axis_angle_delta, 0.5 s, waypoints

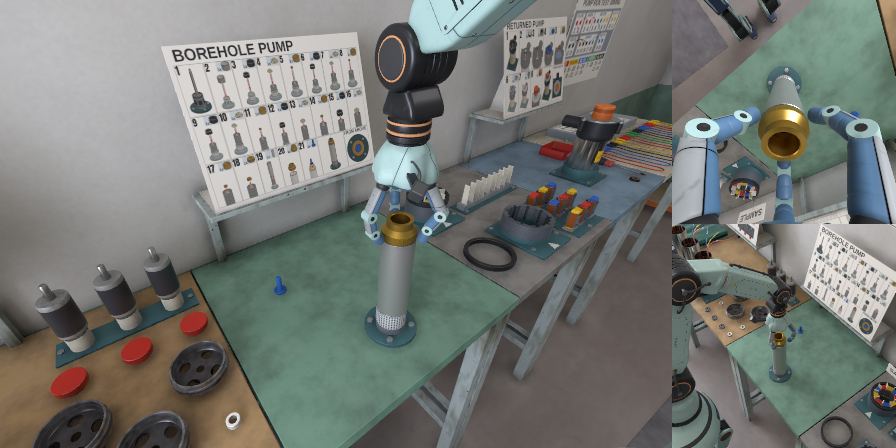R 384 -18 1036, 0 0 -100, 90 43 0, 62, tips 0 -39 147, 34 20 147, -34 20 146. Base. Camera 75 308 1336, 70 -46 -55, -57 -82 -3

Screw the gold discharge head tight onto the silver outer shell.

position: 0.0 0.0 0.0; rotation: -0.01 0.00 1.00 59.4; gripper: 6.1; thumb: 0.0 0.1 0.0; index: 0.0 0.0 0.0; middle: 0.0 0.0 0.0
base: 0.0 0.0 0.0
